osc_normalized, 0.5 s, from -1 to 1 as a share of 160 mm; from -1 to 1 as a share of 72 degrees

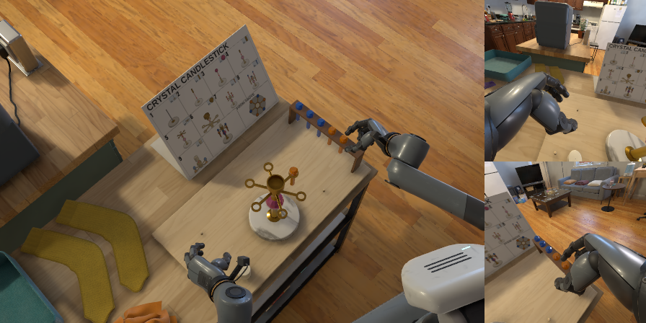R 578 -308 982, 37 55 -75, 73 -67 -14, 22, tips 17 20 123, 26 73 125, 6 44 75, -13 40 67. L 467 188 1013, 47 -46 -76, -69 -72 1, 50, tips 17 -13 124, 27 -79 125, 6 -80 125, -13 -40 67. Camera 67 270 2229, 43 -20 -88, -48 -88 -4

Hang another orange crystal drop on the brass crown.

[0.061, -0.215, -0.116, -0.001, 0.000, 0.016, 0.53, 0.000, 0.000, 0.000, 0.000, 0.000, 0.000, 0.000, 0.000, 0.000, 0.000, 0.000, 0.000, 0.000, 0.000, 0.000, 0.000, 0.000, 0.000, -0.04, 0.000, 0.000, 0.000, 0.000, 0.000, 0.000, 0.000, 0.000, 0.000, 0.000, 0.000, 0.000]
